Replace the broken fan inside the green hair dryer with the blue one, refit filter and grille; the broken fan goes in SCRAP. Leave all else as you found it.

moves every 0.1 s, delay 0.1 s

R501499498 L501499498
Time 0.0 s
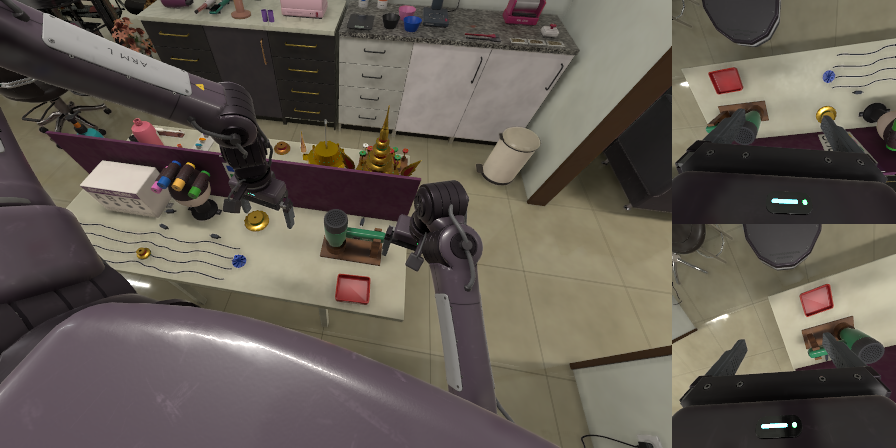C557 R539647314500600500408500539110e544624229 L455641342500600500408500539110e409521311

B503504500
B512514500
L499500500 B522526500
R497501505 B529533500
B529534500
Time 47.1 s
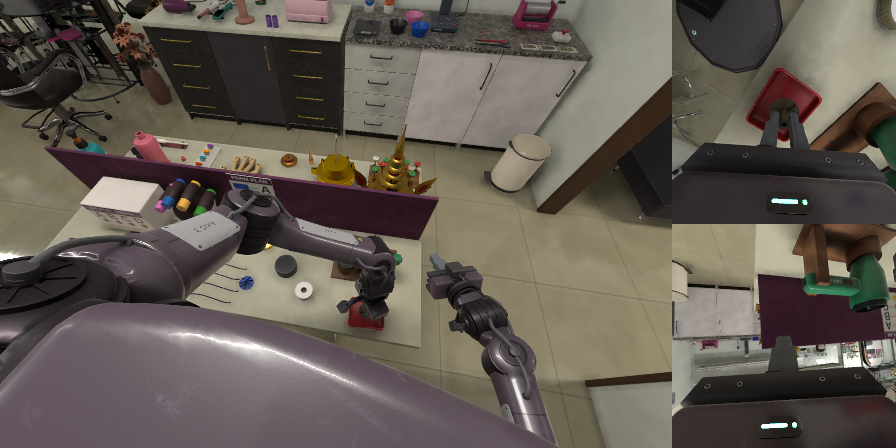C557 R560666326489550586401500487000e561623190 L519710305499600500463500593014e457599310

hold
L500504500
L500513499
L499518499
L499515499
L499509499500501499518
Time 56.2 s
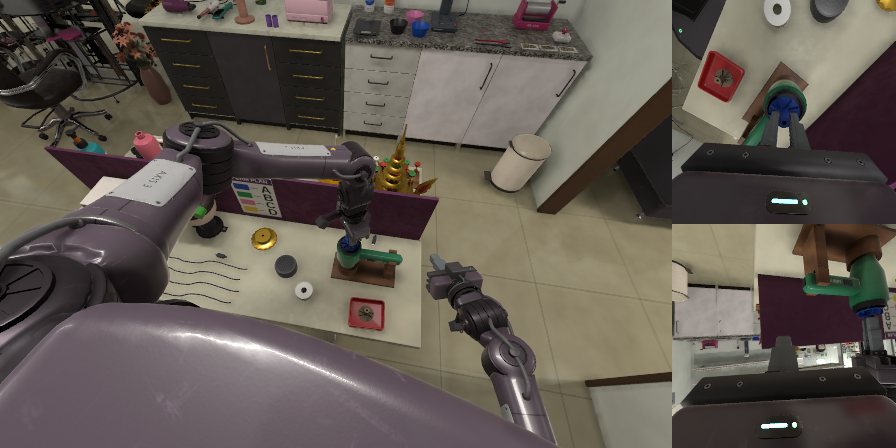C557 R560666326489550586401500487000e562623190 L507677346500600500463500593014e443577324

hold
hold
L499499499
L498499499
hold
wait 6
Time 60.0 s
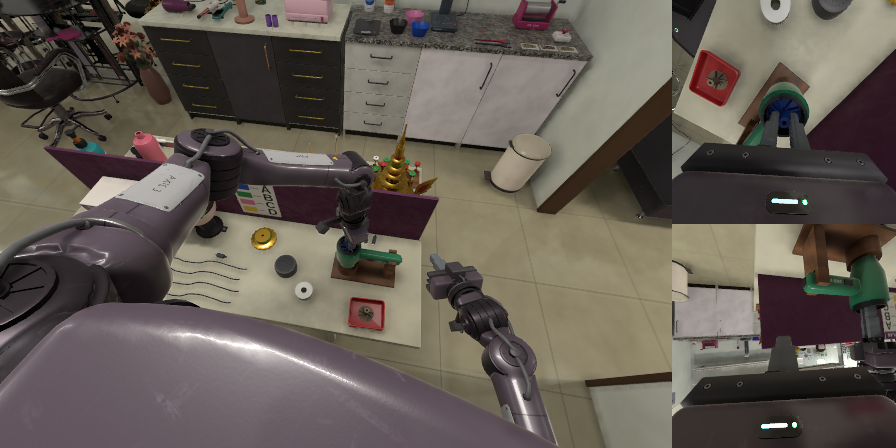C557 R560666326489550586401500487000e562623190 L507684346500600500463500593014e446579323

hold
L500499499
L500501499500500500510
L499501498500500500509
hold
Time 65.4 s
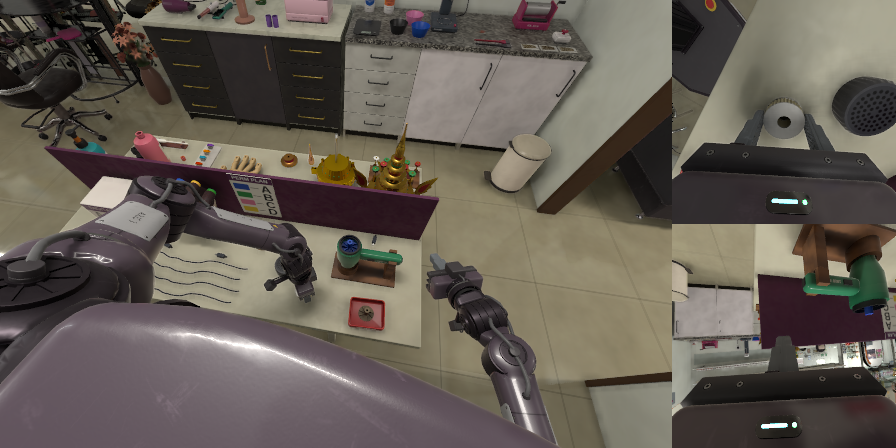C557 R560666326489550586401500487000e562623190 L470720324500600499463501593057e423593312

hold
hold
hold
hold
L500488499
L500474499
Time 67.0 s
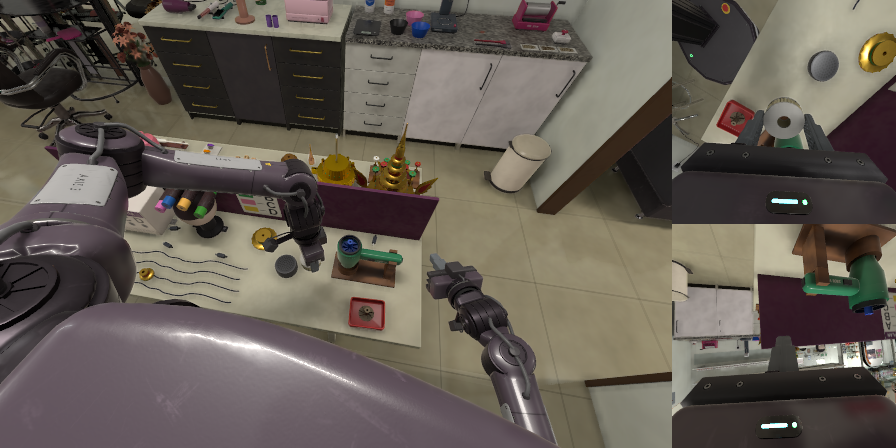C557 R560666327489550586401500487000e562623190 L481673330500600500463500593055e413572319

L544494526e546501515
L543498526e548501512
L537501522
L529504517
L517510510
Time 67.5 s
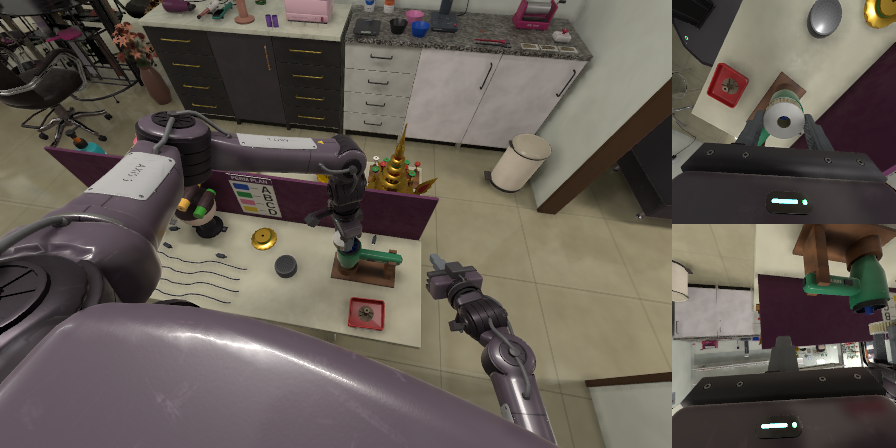C557 R560666326489550586401500487000e561623190 L501671343499600500464500593055e436573325

L508513505
L502509501
hold
hold
hold
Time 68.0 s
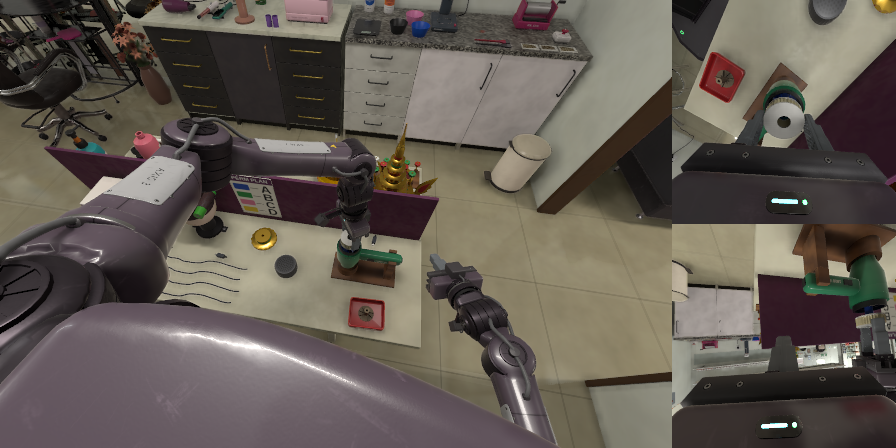C557 R560666326489550586401500487000e562623190 L506675346500600500464500593055e443575324

hold
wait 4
L499503499
L499507499
L499508499
L500507499
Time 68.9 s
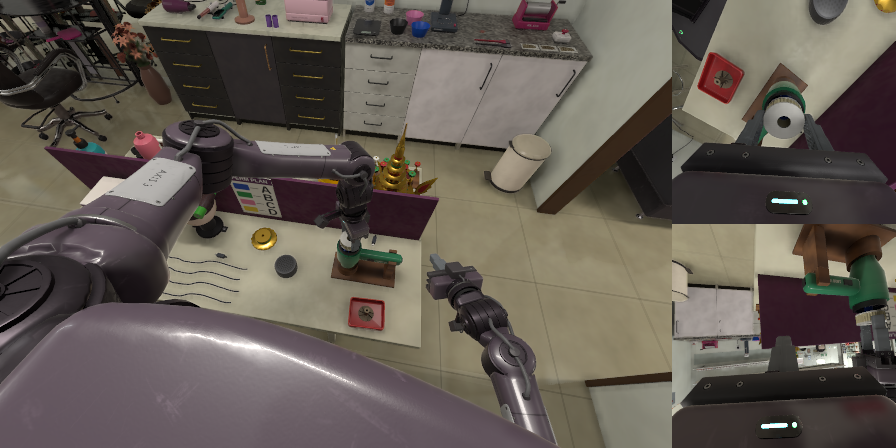C557 R560666326489550586401500487000e562623190 L506678346500600500464500593055e443576324

L500506499
L500506499
L499506499
L499505499
L500503499
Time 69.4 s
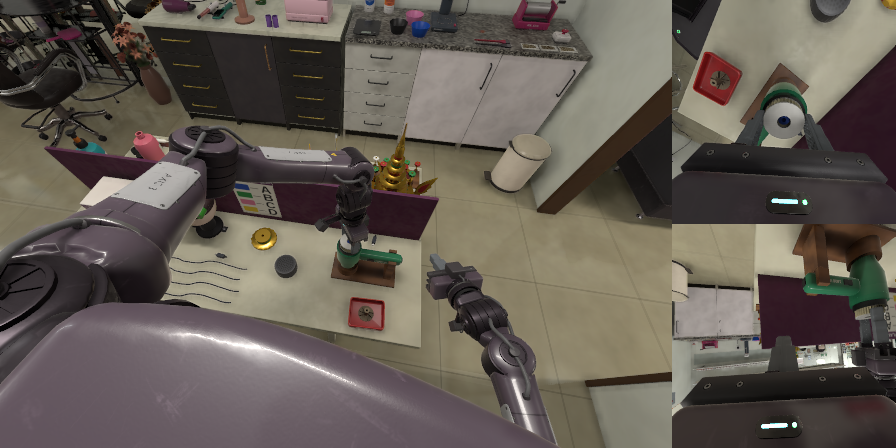C557 R560666326489550586401500487000e562623190 L506681346500600500464500593055e444578324

hold
hold
hold
L499501498500500500518
hold
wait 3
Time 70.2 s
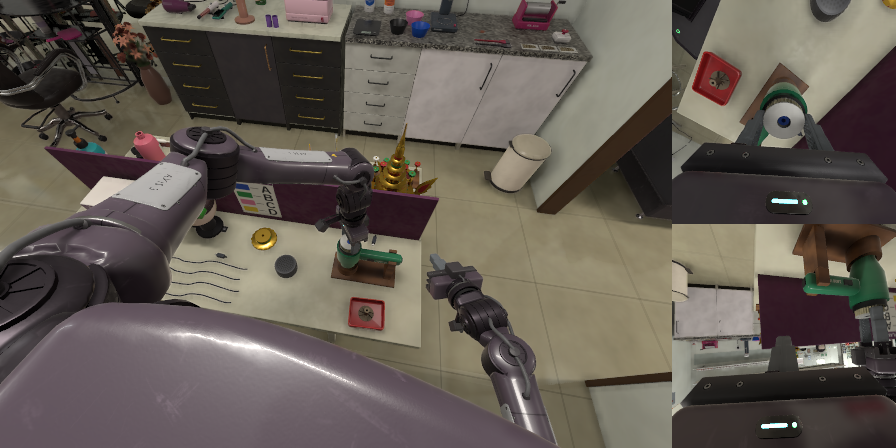C557 R560666326489550586401500487000e562623190 L506682346500600500464500593061e445578324

hold
hold
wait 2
L500487499
L497475499
L483475499500496499500
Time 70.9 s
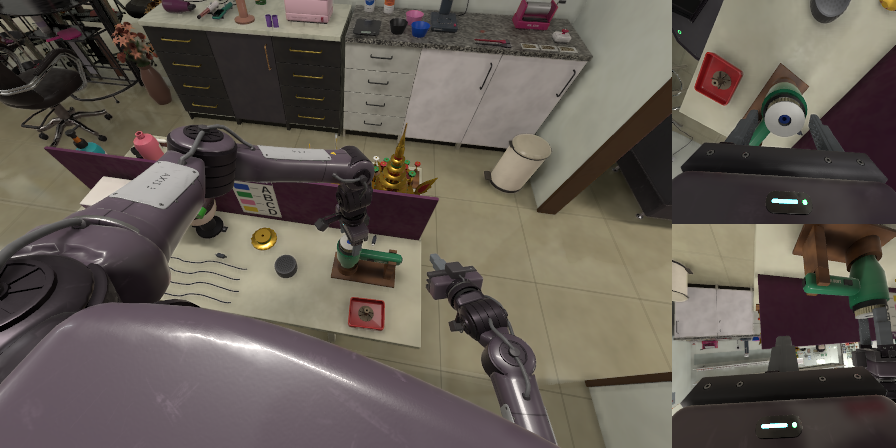C557 R560666326489550586401500487000e562623190 L506680346500600500464500593073e444578324

L468482499500491500516
L455490498500488500500
L449496498500487500500e456493492
L446501498500486500500e456492489
L447502498500485500500
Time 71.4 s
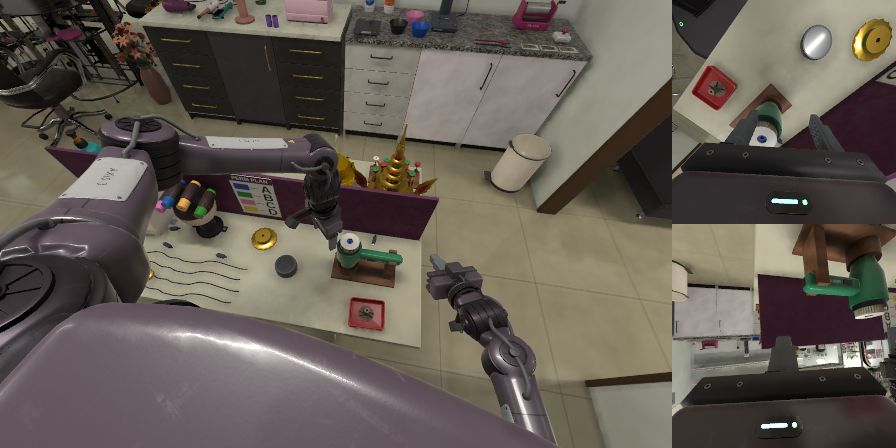C557 R560666326489550586401500487000e562623190 L485672346500600500446500584079e425573323

L450507497500484500500
L454514498500484500500
L459524498500487500500
L465532498500492500500
L475541498500496500500
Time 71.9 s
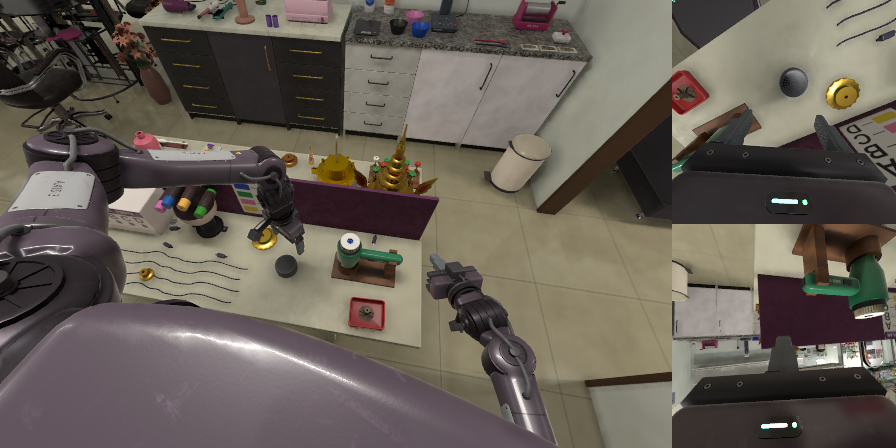C557 R560666326489550586401500487000e562623190 L462679346500600500427500568089e406572314

L484547499e511516501
L493548498e518520503
L498545499
L500536498
L500524498
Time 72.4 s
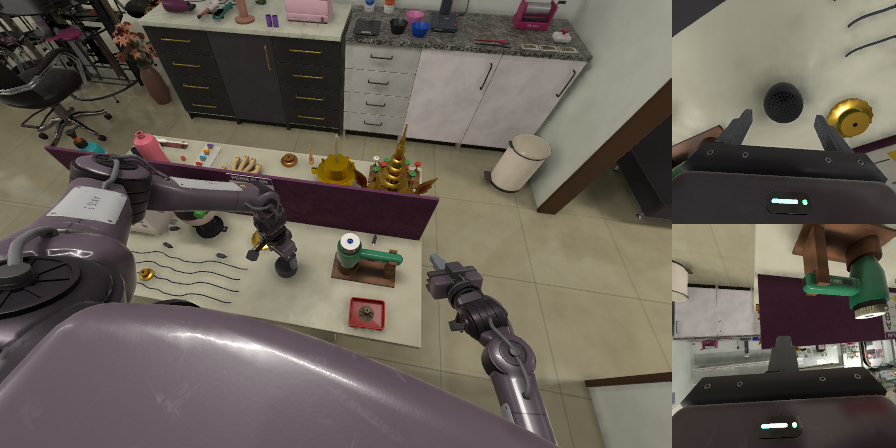C557 R560666326489550586401500487000e562623190 L453706346500600500424500565089e411582313

L500511499
hold
hold
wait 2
L501506498
L501513498
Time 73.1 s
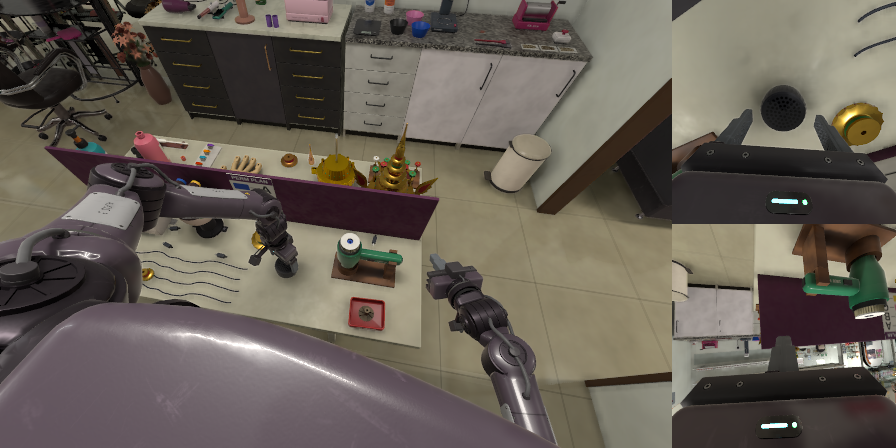C557 R560666326489550586401500487000e562623190 L453711346500600500424500565089e414586313

L500516498
L500516499
L500515499
L501511499
L500505499
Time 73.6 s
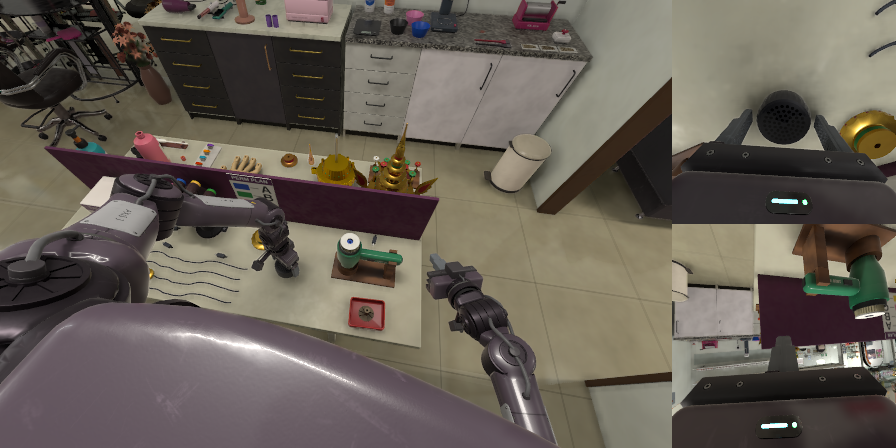C557 R560666326489550586401500487000e562623190 L453719346500600500424500565089e419592312

L500501498
hold
L500499499500500500460
L500499499500500500460
L500499499500500500460
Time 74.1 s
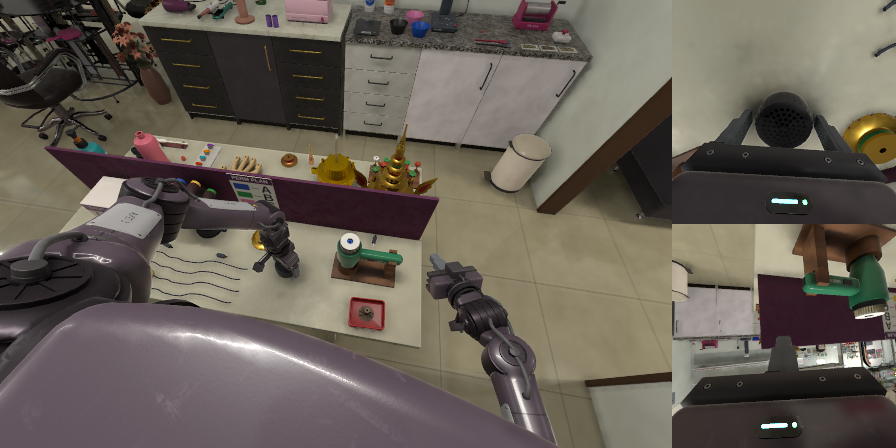C557 R560666326489550586401500487000e562623190 L453721346500600500424500565089e420593312

hold
L500499499500500500460
L500499499500500500490
L500499499500500501490
L500499499500500501490
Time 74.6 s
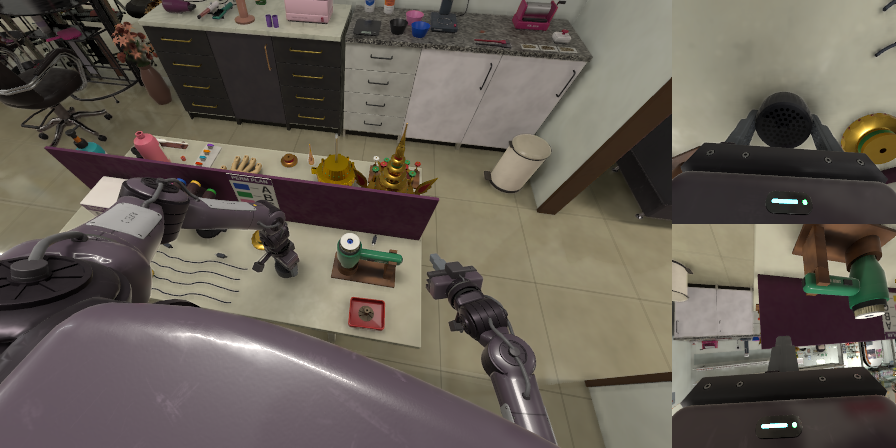C557 R560666326489550586401500487000e562623190 L453721346500600500424500565072e420593312

hold
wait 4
L501487499500499500500
L501474499500497500500
L500462499500495500500e479477504
L500454499500494500500e477474503
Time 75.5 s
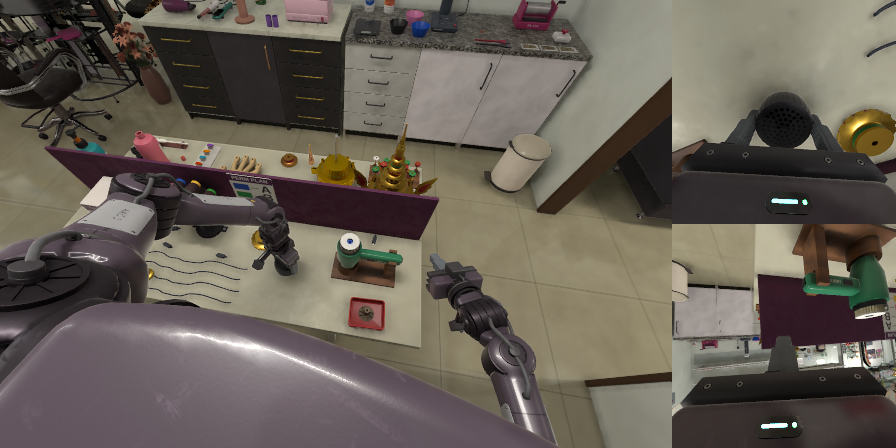C557 R560666326489550586401500487000e562623190 L453716346500600500423500564072e417590312

L500449499500493500500e476473500
L502448499500493500500e479475499
L507449499500493500500e485478500
L514450499500492500500
L524455499499491500500
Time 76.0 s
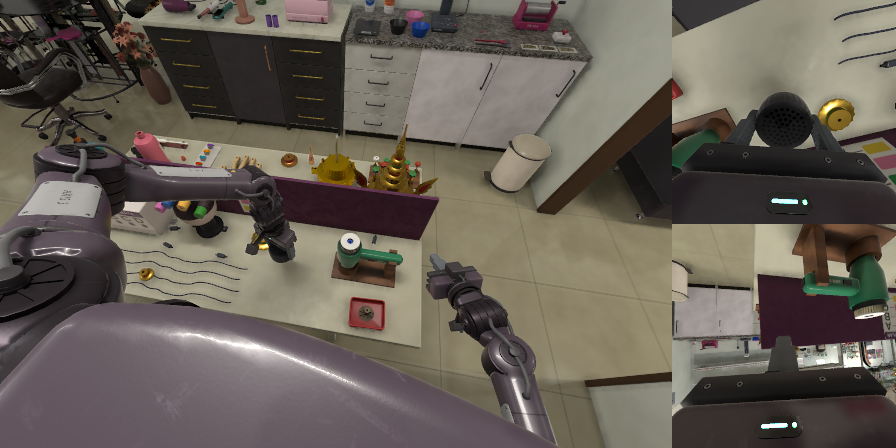C557 R560666326489550586401500487000e562623190 L454692346500600500416500555072e404575312

L534462499499490500500
L542473500500491500500
L548483500500492500500
L551491500500492500500
L552496500500492501500e544508516
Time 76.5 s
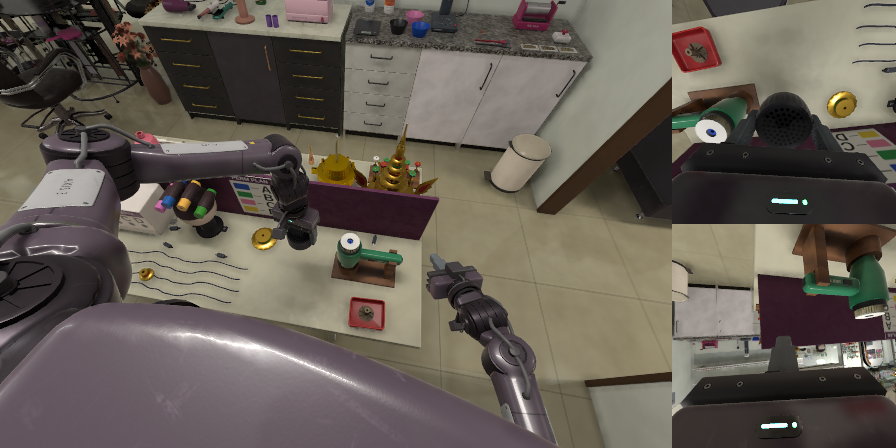C557 R560666326489550586401500487000e562623190 L474671346500600500408500538072e412573317

L552498499500493500500e546506514
L550499499500494500500
L542502499500494500500
L532504499501495500500
L519509499
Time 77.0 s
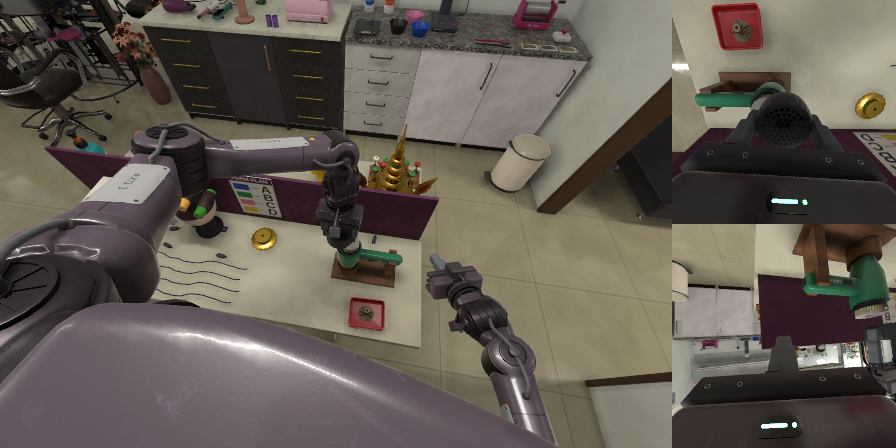C557 R560666326489550586401500487000e562623190 L499670346500600499404500526072e435577323

L509513499
L502510499500500499500
hold
hold
hold
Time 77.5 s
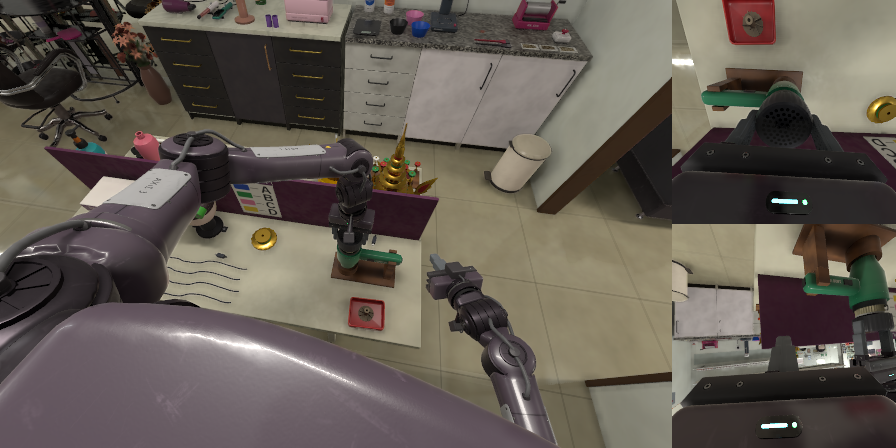C557 R560666326489550586401500487000e562623190 L506675346500600500403500523072e441580323

hold
hold
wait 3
L500505499
L500510499
L500511499
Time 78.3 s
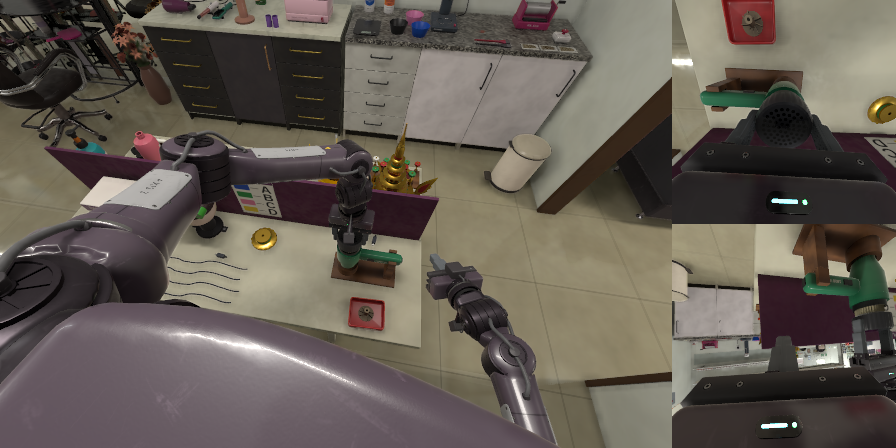C557 R560666326489550586401500487000e562623190 L506677346500600500403500523072e441581323

L499510500
L499508499
L499506499
hold
hold
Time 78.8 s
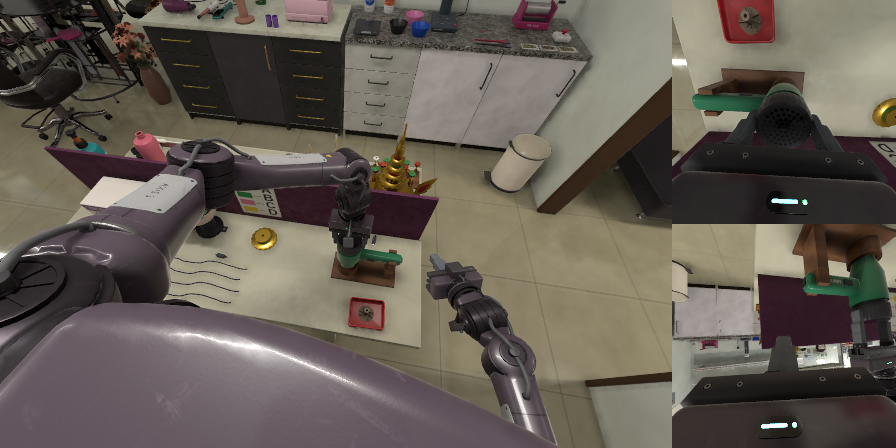C557 R560666326489550586401500487000e562623190 L506682346501600500403501523072e442583322

hold
hold
L500501499500515500500
L499501499500532500500e506492504
L499501499500543500500
L500501499500549501500
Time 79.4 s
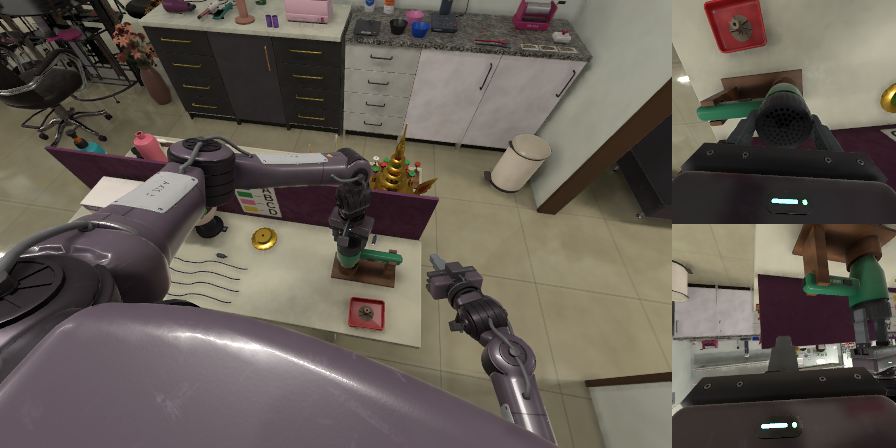C557 R560666326489550586401500487000e562623190 L506682346500600500411500545072e443581323

L500501499501552500500
L500501499501553500500e509487505
L500501499500553500500
L500501499500553500500
L500501499501553500500
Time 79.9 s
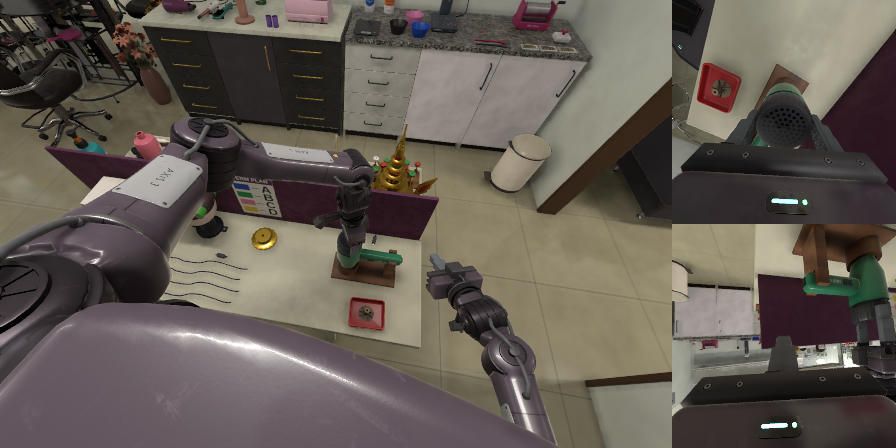C557 R560666326489550586401500487000e562623190 L506682346500600500485500599072e446575325

L500501499501553500500e509487503
L500501499500553500500
L500501499500553500500
L500501499501552500500e512486502
L500501499500552499500
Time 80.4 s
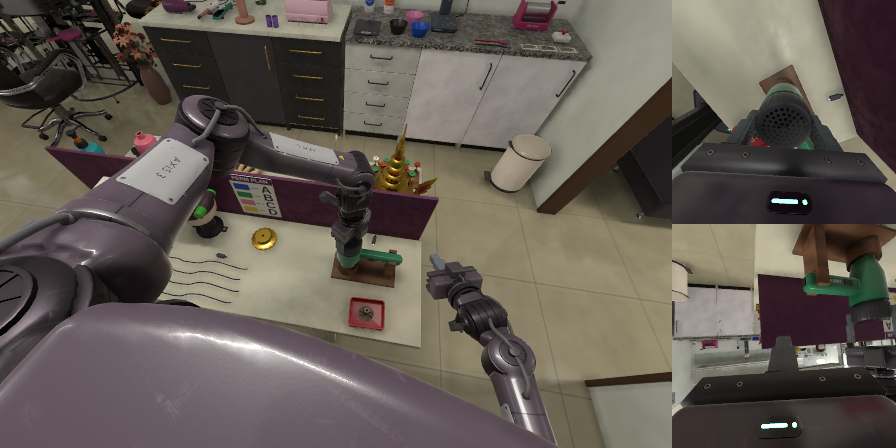C557 R560666326489550586401500487000e562623190 L506682346500600500575500566072e450568327

L500501499500553499500e508493501
L501501499500553500500e504499499
L500501499500552499500e503501500
L500501498500552499500e503500500
L500501498500553500500e501502499
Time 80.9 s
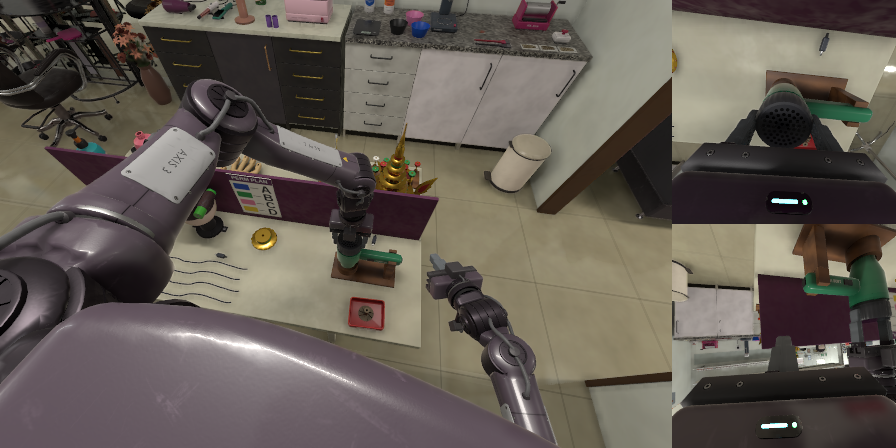C557 R560666326489550586401500487000e562623190 L506682347500600500598500483072e453563327

L500501498500553500500e500502499
L500501499500552499500e501503500
L500501499500551500500e502502499
L500501498500546500500e501502499
L500501498499538500514
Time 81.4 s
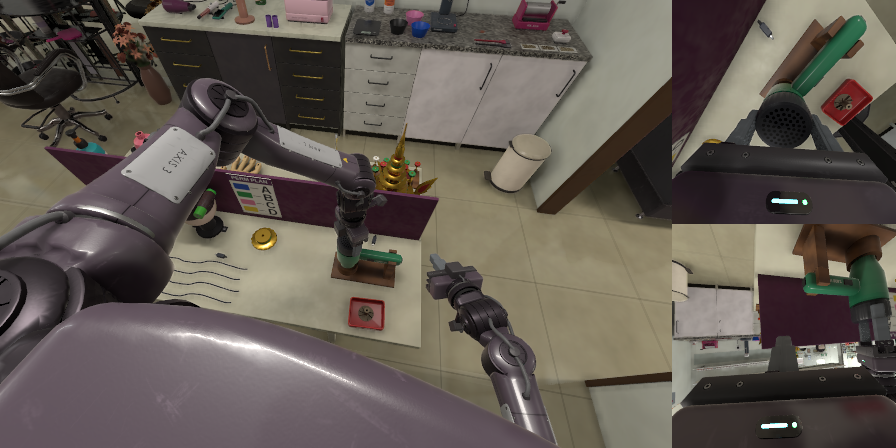C557 R560666326489550586401500487000e562623190 L506682346500600500531500405072e453563327

L500501499499522500500
hold
hold
hold
hold
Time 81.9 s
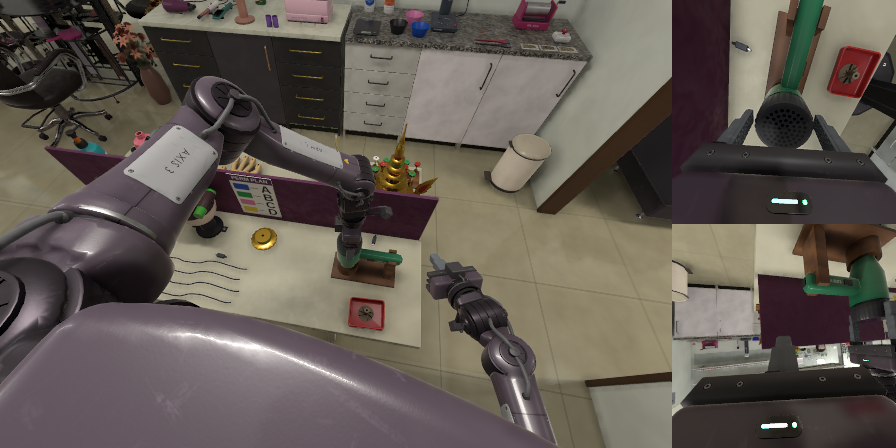C557 R560666326489550586401500487000e562623190 L506683346500600500495500400086e454563327

hold
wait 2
L499499499
hold
L499499499500498500500
L500499499500485500500
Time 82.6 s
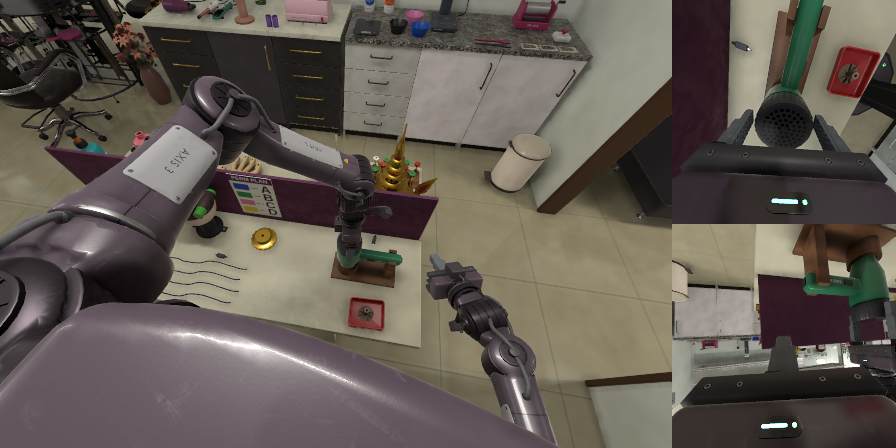C557 R560666326489550586401500487000e562623190 L506683346500600500495500400086e454562327

L500499499501470500500
L499500499501458500500
L498500499500451500500
L499499499500449500500
L499499499500448500500
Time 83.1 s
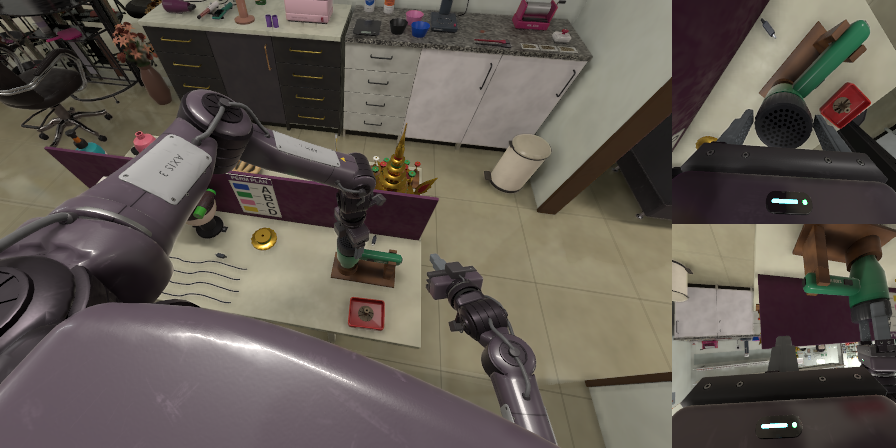C557 R560666326489550586401500487000e562623190 L506683346500600500544500410086e450567326

L499500499500448500500
L499500499500448500500
L500499499500448500500
L500499499500449500500
L499500499500448500500
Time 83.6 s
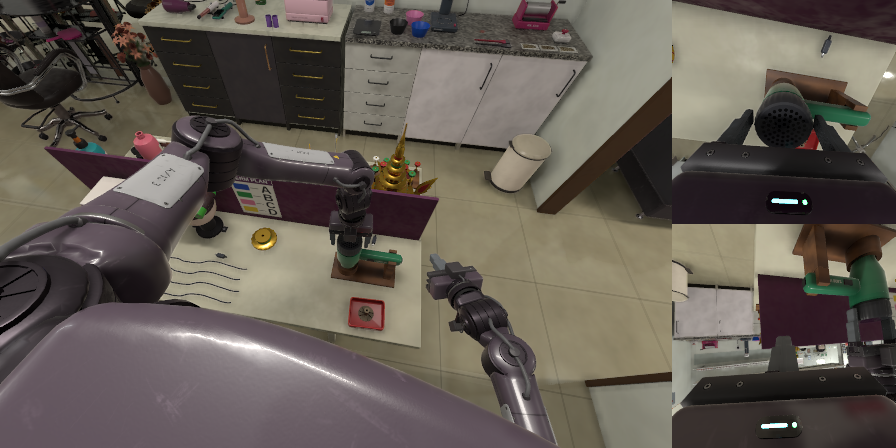C557 R560666326489550586401500487000e562623190 L506683346500600500599500488086e446575324

L499500499500448500500
L499499499500448500500
L499499499500448501500e500509496
L499499498500448501500
L501499498501450500500
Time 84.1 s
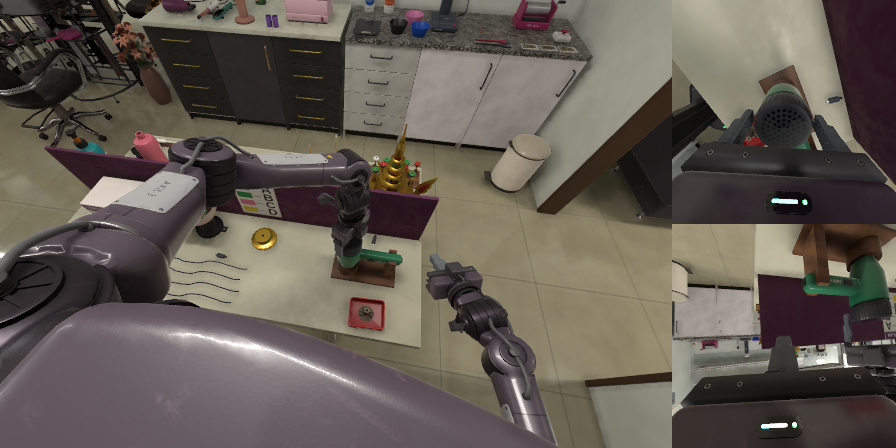C557 R560666326489550586401500487000e562623190 L506683346500600500556500583086e443582322

L500499499500455500500
L499499499500463500500
L499499498500479500500
hold
hold
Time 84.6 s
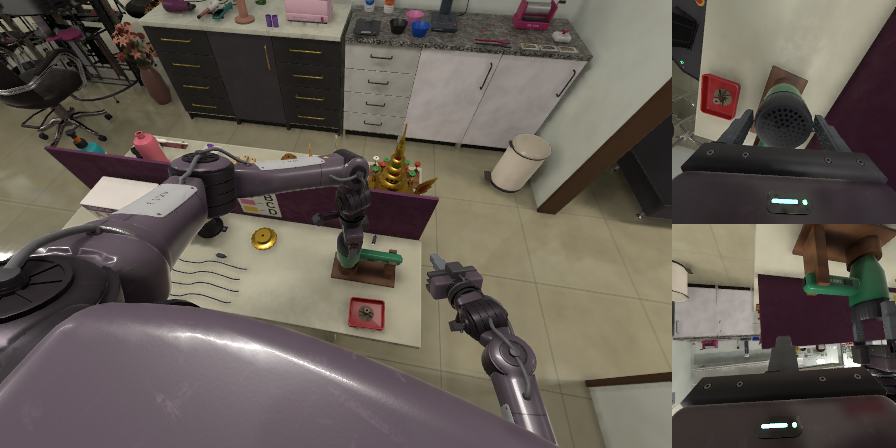C557 R560666326489550586401500487000e562623190 L506682346500600500488500599086e442587320

L500499499500500500460
L500499499500500500460
L500500499500500500460
hold
L500499499500500500460
L500499499500500500490
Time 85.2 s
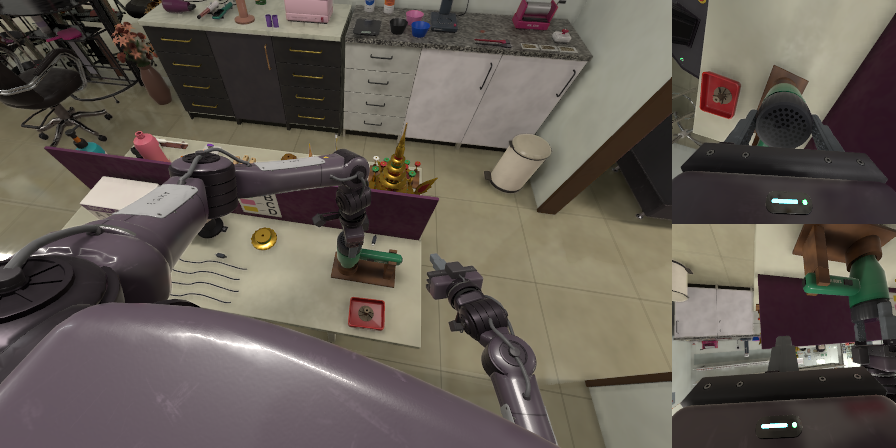C557 R560666326489550586401500487000e562623190 L506682346500600500486500599073e442587320

L500499499500500500490
L500499499501500500490
hold
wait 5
L500499499500516500500
L500499499500532500500
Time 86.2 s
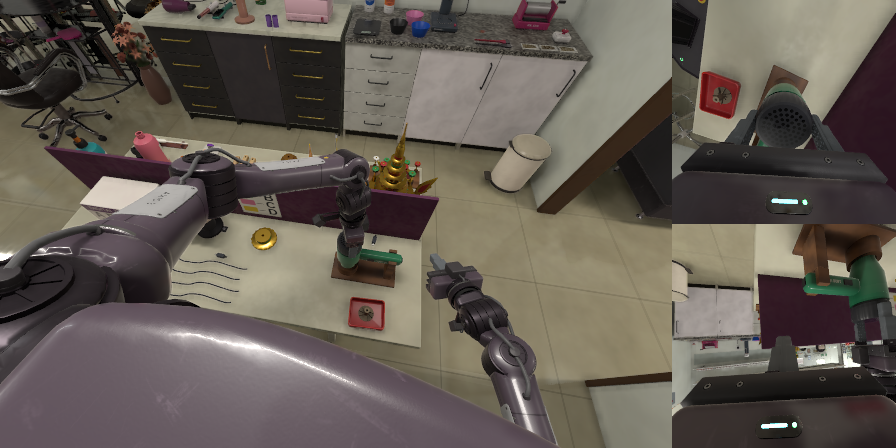C557 R560666326489550586401500487000e562623190 L506682346500600500486500599073e442587320

L500499499500543500500e504488505
L500499499500549500500
L500499499500551500500
L500499499500552499500
L500499499500552499500
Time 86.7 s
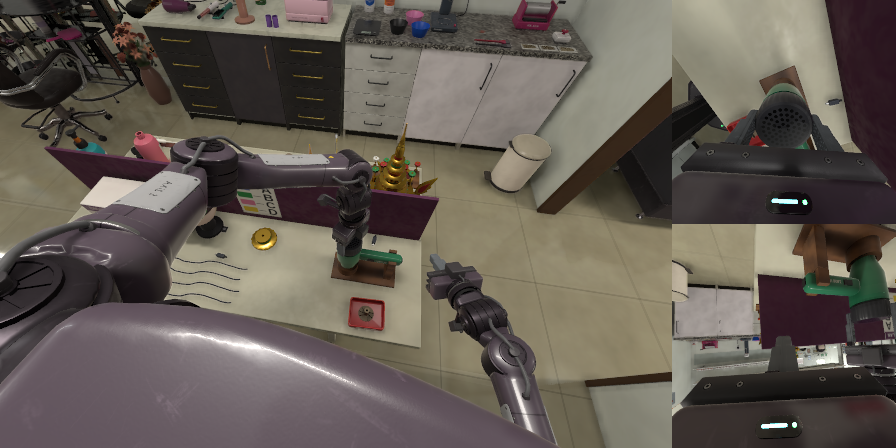C557 R560666326489550586401500487000e562623190 L506683346500600500569500572073e444582322

L500499499500552500500
L500499499500552500500e507486505
L500499499500552499500
L500499498500552500500
L500499498500552500500
